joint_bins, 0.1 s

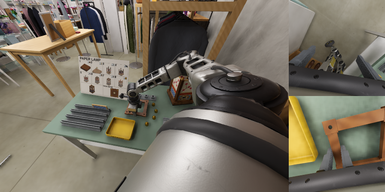R joints 67 61 -103 99 72 -60 13, 386 -317 29, 0 0 -100, 51 -86 0, 21. L joints 110 105 -86 132 102 -111 81, 240 400 332, 0 0 -100, 79 -62 0, 110. Torso joints 459. Base. Head -50 45. Camera 93 -62 575, 46 -54 -71, -77 -64 0

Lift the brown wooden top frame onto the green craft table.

126 126 128 125 127 130 128 0 128 128 128 128 128 128 128 255 128 128 128 128 128 128
